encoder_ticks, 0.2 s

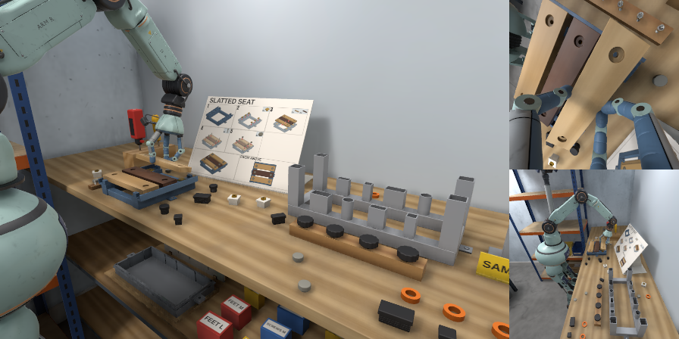R joints -12 45 87 3 61 8, 465 121 77, -33 0 -95, 95 4 -32, 36, tips 0 -42 146, 6 17 139, -5 17 138. Torso joints 307. Base. Camera -114 -726 354, 74 60 -30, 62 -78 -2
1909,2560,3040,2084,2742,2143,36,0,-42,146,6,17,139,-5,17,138,307,0,0,2048

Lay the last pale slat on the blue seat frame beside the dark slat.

1912,2568,3039,2083,2744,2168,21,0,1,126,0,-12,126,-2,-13,127,307,0,0,2048
